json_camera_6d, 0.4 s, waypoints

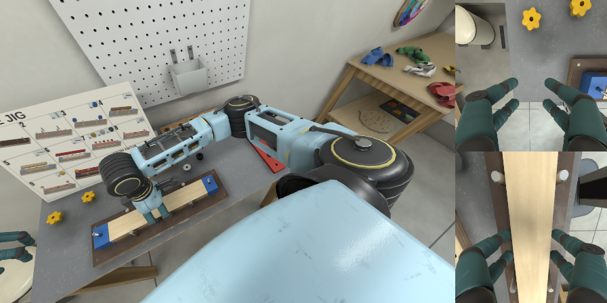R -212 173 506, 0 58 82, 47 72 -51, 57, tips 19 -36 131, 19 37 131, -19 37 131, -19 -36 131. L -507 247 381, 0 56 83, 89 -38 26, 38, tips 19 27 131, 19 -27 131, -19 -27 131, -19 27 131. Base. Camera 577, 0 -57 -82
{"right": {"position": [-0.212, 0.173, 0.506], "rotation": [0.884, -0.382, 0.269, 0.468, 0.722, -0.510], "gripper": 0.057, "thumb": [0.019, -0.036, 0.131], "index": [0.019, 0.037, 0.131], "middle": [-0.019, 0.037, 0.131], "ring": [-0.019, -0.036, 0.131]}, "left": {"position": [-0.507, 0.247, 0.381], "rotation": [-0.462, -0.733, 0.499, 0.887, -0.380, 0.263], "gripper": 0.038, "thumb": [0.019, 0.027, 0.131], "index": [0.019, -0.027, 0.131], "middle": [-0.019, -0.027, 0.131], "ring": [-0.019, 0.027, 0.131]}, "base": [0.000, 0.000, 0.000]}

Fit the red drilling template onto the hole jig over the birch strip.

{"right": {"position": [-0.184, 0.121, 0.481], "rotation": [0.938, -0.283, 0.199, 0.346, 0.766, -0.542], "gripper": 0.058, "thumb": [0.019, -0.037, 0.131], "index": [0.019, 0.036, 0.131], "middle": [-0.019, 0.037, 0.131], "ring": [-0.019, -0.037, 0.131]}, "left": {"position": [-0.507, 0.247, 0.380], "rotation": [-0.462, -0.733, 0.499, 0.887, -0.380, 0.263], "gripper": 0.037, "thumb": [0.019, 0.027, 0.131], "index": [0.019, -0.027, 0.131], "middle": [-0.019, -0.027, 0.131], "ring": [-0.019, 0.027, 0.131]}, "base": [0.000, 0.000, 0.000]}
